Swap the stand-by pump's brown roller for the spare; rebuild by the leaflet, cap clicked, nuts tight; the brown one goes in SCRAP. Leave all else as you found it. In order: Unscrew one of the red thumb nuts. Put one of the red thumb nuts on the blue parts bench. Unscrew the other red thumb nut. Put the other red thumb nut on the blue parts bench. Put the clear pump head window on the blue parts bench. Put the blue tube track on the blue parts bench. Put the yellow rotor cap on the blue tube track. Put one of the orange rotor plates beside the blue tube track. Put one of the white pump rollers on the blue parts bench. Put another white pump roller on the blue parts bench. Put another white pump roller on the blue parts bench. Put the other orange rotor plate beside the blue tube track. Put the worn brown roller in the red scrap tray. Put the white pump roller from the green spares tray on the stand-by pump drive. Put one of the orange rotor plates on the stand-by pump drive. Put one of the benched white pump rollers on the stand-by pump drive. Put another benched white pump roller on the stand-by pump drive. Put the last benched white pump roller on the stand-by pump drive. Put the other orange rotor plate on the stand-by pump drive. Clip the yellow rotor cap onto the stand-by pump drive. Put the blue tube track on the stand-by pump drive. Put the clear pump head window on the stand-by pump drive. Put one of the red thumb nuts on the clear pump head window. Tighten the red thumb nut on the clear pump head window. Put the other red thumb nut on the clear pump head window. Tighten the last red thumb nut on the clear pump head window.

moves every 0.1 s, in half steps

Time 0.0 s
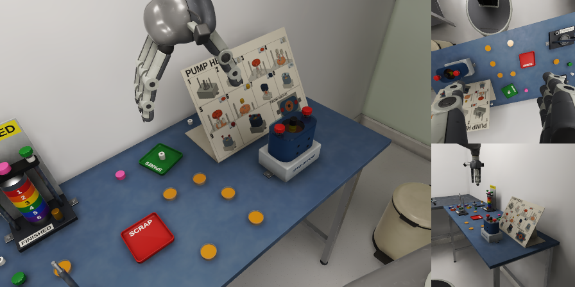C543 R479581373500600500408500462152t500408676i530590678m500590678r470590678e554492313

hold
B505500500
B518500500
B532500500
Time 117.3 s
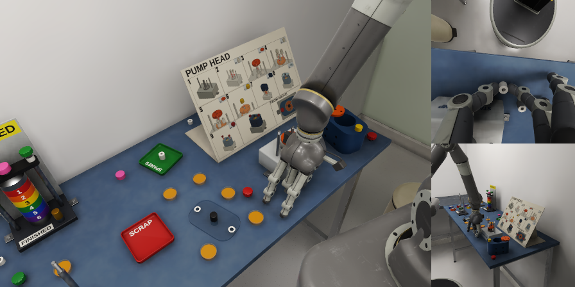C543 R541673388496600497426495432016t500480675i530597676m500519678r470595676e573513365

Rt500496500m500503500
R500498500t500495500m500503499
R500480500t500495500
R502458501i500508496m500502500r500509496
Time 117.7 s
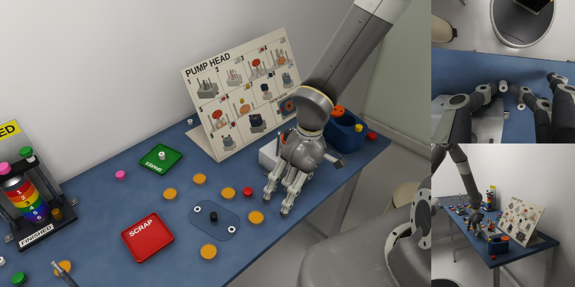C543 R541670389496600497426495432024t500475675i530598676m500522677r470595676e573512364

R502430511500502500500i500516491m500502501r500519490
R502412524t500499501i500516490r500520488
R503406537500502500500i500511492r500516489
R504406548500504500500i500505496m500501500r500512490
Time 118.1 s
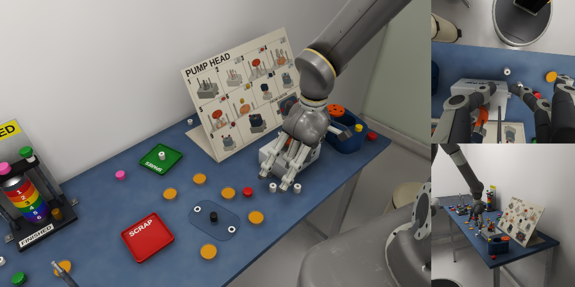C543 R541651394497600498425496434027t500474676i530612668m500524678r470617663e580503352

R504410558498504499500i500506495r500509493
R505416564498504499500i500508494
R504430565500504500500i500506495r500503498
R505450561i500505496
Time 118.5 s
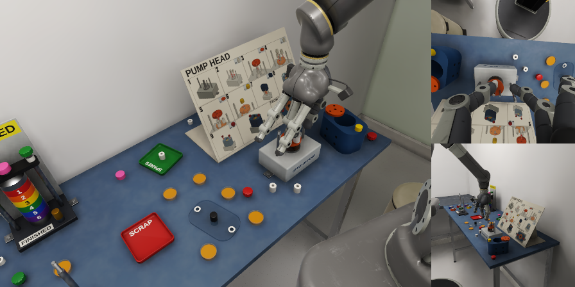C543 R542634408497600498423496436027t500474676i530617664m500524678r470625657e581499345

R504496548500502500500i500506494
R502538534i500507494
R501560518501502498500
R499562504
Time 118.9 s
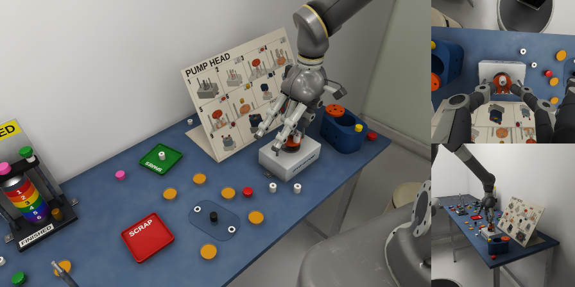C543 R543642414497600497422496437027t500474676i530624657m500524678r470625657e582505353

R498552499
R500536500t500505500m500496500
R502520501t500506500m500495500
hold
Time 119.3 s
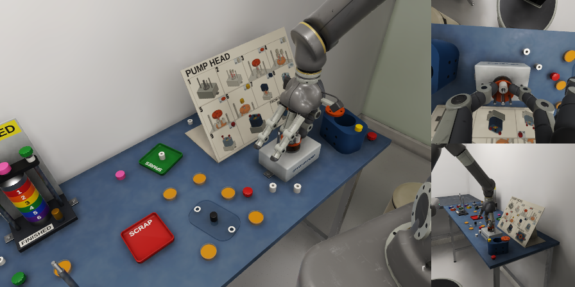C543 R543649414498600498422497437020t500478676i530625657m500521678r470625657e582508358

Rt500501500m500499500
R500500500t500509497i500498502m500488496r500499501
Rt500518492i500495505m500474488r500495504
Rt500525488i500492506m500464481r500491507
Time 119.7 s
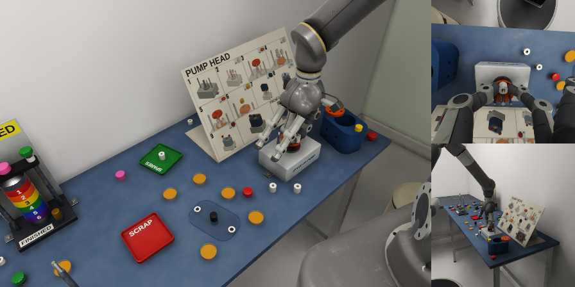C543 R543649414498600498422497437013t500481675i530621660m500517677r470621660e582508358

Rt500522490i500492507m500467483r500492506
Ri500492506m500468484r500492506
R498496499t500521491i500492506r500492505
R498480499i500492505r500492505
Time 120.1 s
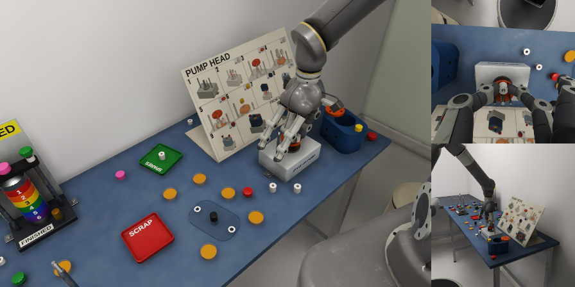C543 R543649414498600498422497437012t500482675i530612667m500517677r470612667e582508358

R498462499t500520491i500492505m500469485r500492505
R498450499i500492505r500492505
R496450495i500492504r500492505
R481476478499508502500m500470485r500491504
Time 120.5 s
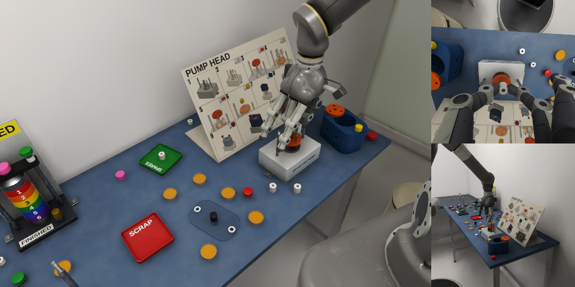C543 R542638413497600498422497438012t500482675i530601674m500517677r470601673e582504352

R464506458499520502500i500496502r500494503e486490489
R447532443500534500500i500495502r500495502
R437544438500546500500
R424550448499550502500
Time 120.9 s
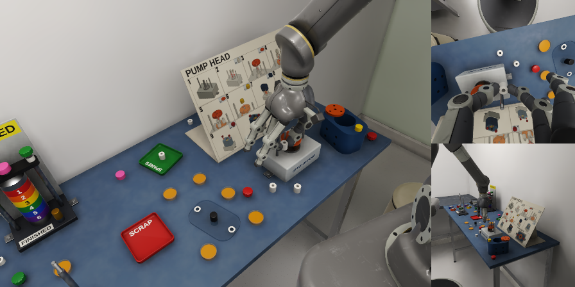C543 R532644402497600499409496458012t500482675i530596676m500517677r470595676e575502351

R417552463499552502500
R416556479499552502500
R420558490499552502500
R438566496500544503500
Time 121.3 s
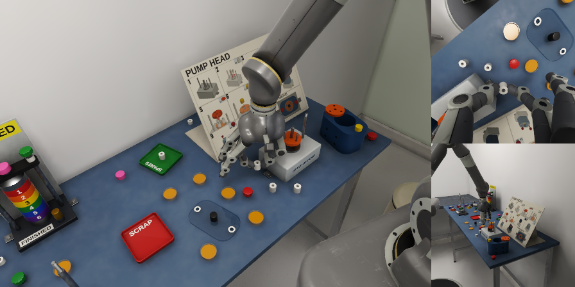C543 R512659396495600500400495501012t500482675i530595676m500517677r470595676e559507359

R460574500502534501500
R480564500502520501500
R494548501
R503528500
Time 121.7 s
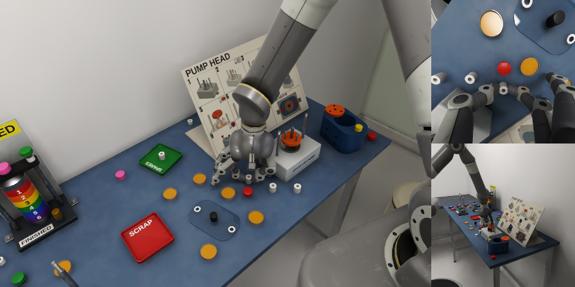C543 R508672396495600500401495513012t500482675i530595676m500517677r470595676e548515366

R503514500
R502506501
R500502500
hold
hold
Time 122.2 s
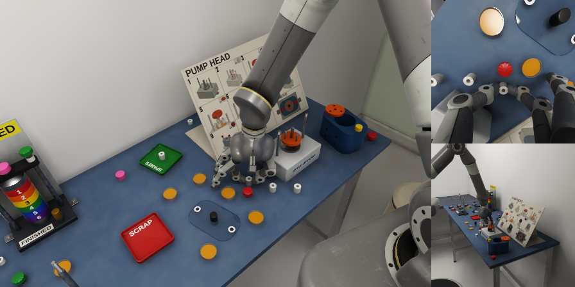C543 R508673396495600501401495513012t500482675i530595676m500517677r470595676e548516367

hold
Rt500510496m500484494
R500502500t500499500m500499500
Rt500498500m500501500
Rt500497500m500502500
Rt500497500m500503499
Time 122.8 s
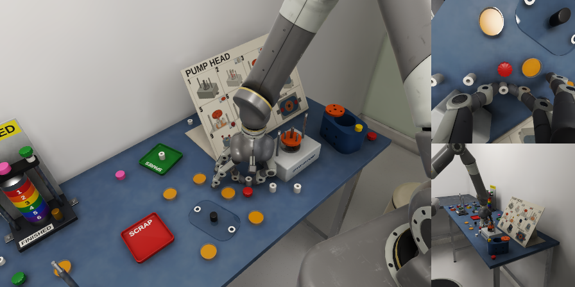C543 R508673396495600501401495513017t500480675i530595676m500520678r470595676e547517367

R501498498t500497500
R501480498t500496500
R502458501500504500500t500494500i500508496m500504500r500508496
R504432505500524500500t500486501i500516491m500513501r500517491
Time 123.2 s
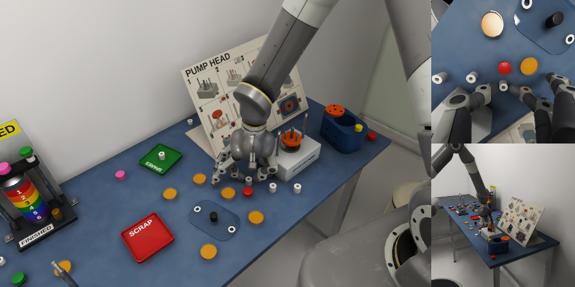C543 R508668396495600501401495514024t500476675i530597675m500522677r470596675e549514364

R508414513498548499500t500479501i500517490m500521501r500517491
R517410530498572499500t500481501i500516490m500519501r500516489
R528412546498588499500i500512491r500514490
R540422557498594499500i500510492r500511491
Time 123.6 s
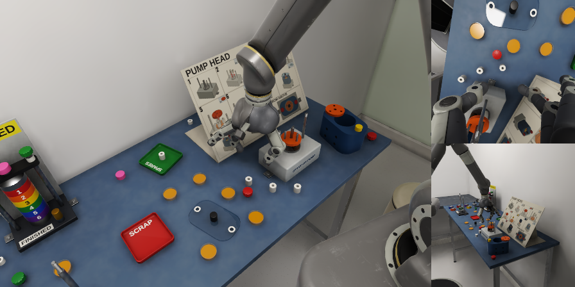C543 R512649403496600503421495561064t500456676i530617663m500543678r470617663e553503352

R549432561498594499500t500497500i500507494
R559438554498588499500i500505496
R566440542498576499500
R572446527498546499500r500501499
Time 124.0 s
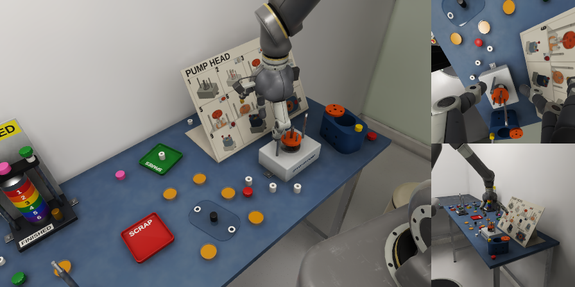C543 R524635414499600503476496597068t500454676i530624657m500545678r470624657e555499345

R576458519500518500500
R565496513
R550536507
R526562505
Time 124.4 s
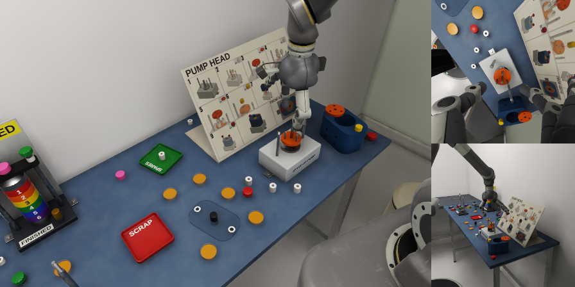C543 R539633417499600503485497599068t500453676i530625657m500545678r470625657e559498345

R509570502
R501570498
R498566499e499528542
R500552500
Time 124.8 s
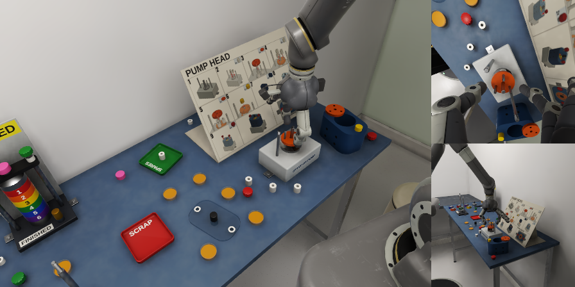C543 R540648418499600503484497599068t500453676i530625657m500545678r470625657e559504354

R500536500t500504500m500496500
R500520500t500505500m500495500
R498508499t500505500m500495500
Rt500505500m500495500
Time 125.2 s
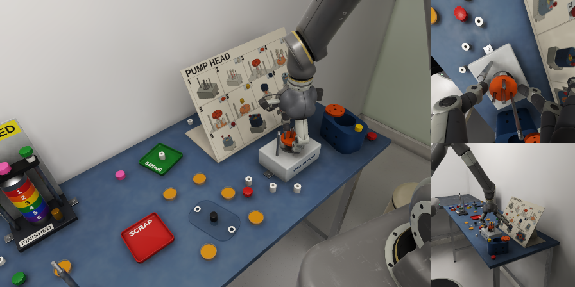C543 R540654418499600503484497599060t500457676i530625657m500541678r470625657e558507358

Rt500505499i500499501m500493499r500499501
Rt500517496i500495504m500476494r500495504
R500500500t500505499i500499501m500493499r500499501
Rt500514497i500495504m500480495r500495504
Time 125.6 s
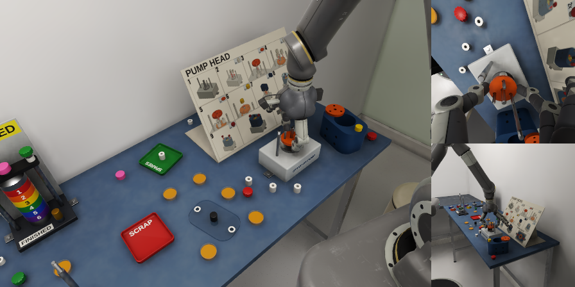C543 R539654418499600503484497599052t500461675i530622659m500536678r470622659e558507358

Rt500520495i500493506m500471491r500493506
R500496500t500516496i500492506m500476493r500492506
R500480500t500514497i500492506m500479495r500492506
R500462500t500511498i500492505m500483496r500492505
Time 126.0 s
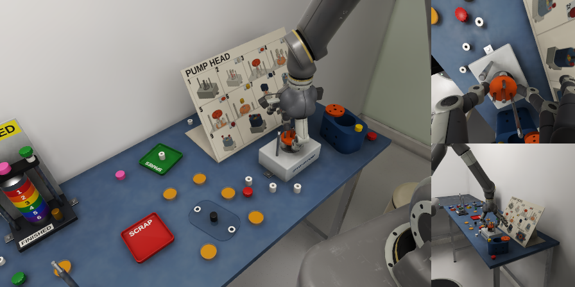C543 R539652418499600503484496599052t500461675i530614665m500536678r470614665e558506356

R501444498t500510498i500492505m500485497r500492505
R502432501t500508499i500492505m500487498r500492505
R505422504i500492505m500488498r500492505
R511418508t500507499i500492505r500492505
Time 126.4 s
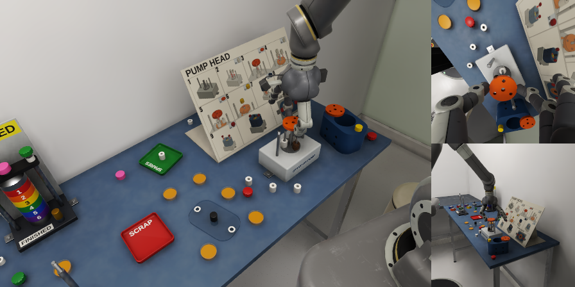C543 R540638418499600504484496599053t500461676i530605671m500537678r470604671e560499347

R529432522i500491504m500489498r500491504
R547454537t500506499i500493503m500490498
R563488552498496499500m500491498r500495502
R573518559498492499500r500499501
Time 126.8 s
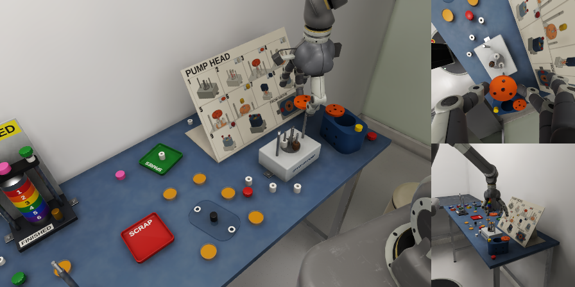C543 R547627424499600504483496599053t500461676i530596675m500537678r470596675e564498346

R576538559500488500500
R573546557502482501500m500490498
R571548555502480501500
R571548555501482498500
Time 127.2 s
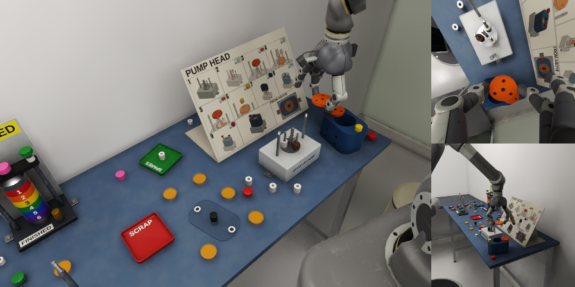C543 R565637439498600503471497596053t500461676i530595676m500537678r470595676e571507359

R568550553501482498500
R561550548503482500500
R545544536503488500500
R527536520
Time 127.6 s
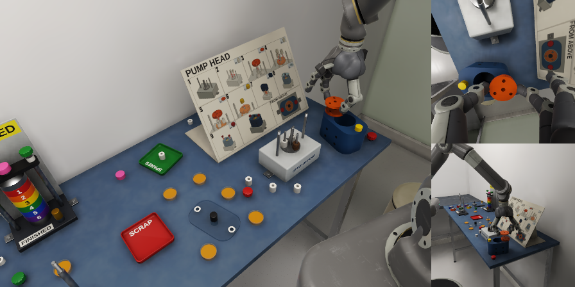C543 R578647449498600503460497592053t500461676i530595676m500537678r470595676e579518369

R510524507
R502514501
hold
hold
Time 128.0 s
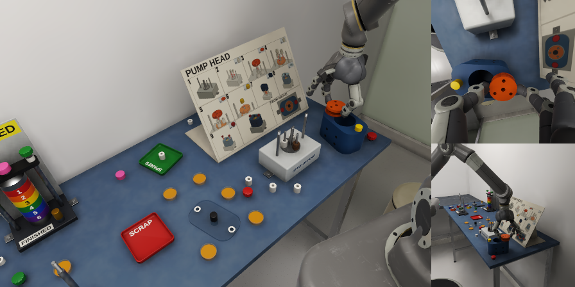C543 R580651450499600503459497591053t500461676i530595676m500537678r470595676e580520371

hold
hold
hold
R500504500
R500508500
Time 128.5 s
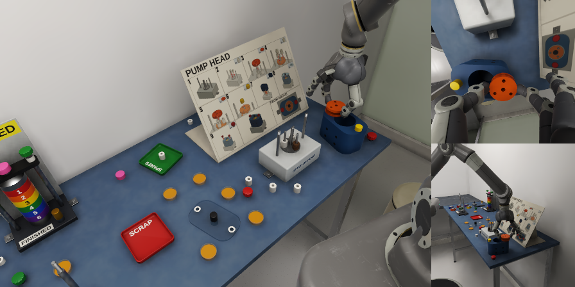C543 R580652450499600503459496591053t500461676i530595676m500537678r470595676e580520371

R500510500
R500510500t500505499m500492498r500499500
R500506500t500502500m500497500r500499500
R500502500t500499500m500501500r500501500
Rt500498500m500502500r500501500
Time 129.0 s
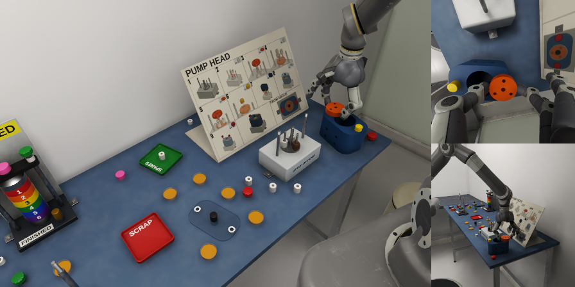C543 R580654450499600503459496591055t500460676i530595676m500538678r470595676e580521372

R500502500t500496500m500503500
Rt500495500m500504500
R500496500t500494500i500514493m500506500r500514492
R500480500i500517491r500517490
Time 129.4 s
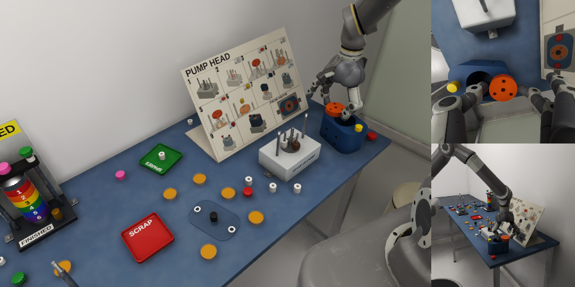C543 R580654450499600503459496591062t500456676i530596675m500541678r470596676e580521372

R498462499500496500500i500516490m500503500r500519489
R496438492500484500500i500516489r500515489
R492420481500468500500t500504500i500514489m500496500r500513490
R480422460500446500500t500512500m500488500
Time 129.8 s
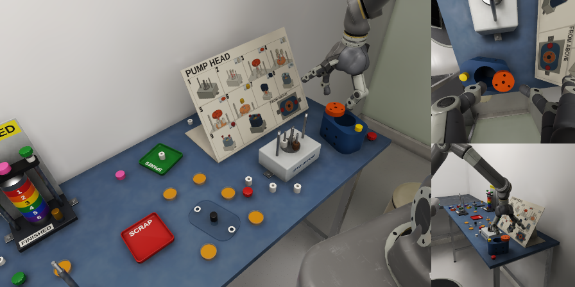C543 R579643449498600504451496587068t500453676i530619662m500545678r470618663e580514365

R468436439497426500500t500512500m500488500
R458456426497418500500t500512500m500488500
R449472422498418499500t500512500m500489500
R439478425498416499500t500510498i500503498m500485496r500498501e501466448
